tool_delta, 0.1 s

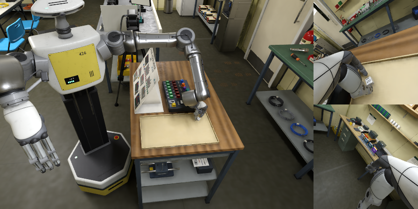R -300 476 312, 0 100 0, 57 0 -82, 104, tips 9 -10 133, 25 112 135, 7 113 135, -11 113 131. L 290 871 811, 0 100 0, -79 0 -61, 16, tips 15 -29 134, 17 -75 136, 6 -47 80, -11 -43 71. Base. Camera 899, 2 69 73, 100 -3 0

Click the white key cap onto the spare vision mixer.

R500500500 L500500506500500500493t501495500i500506500m500500500r500500500 B500500500
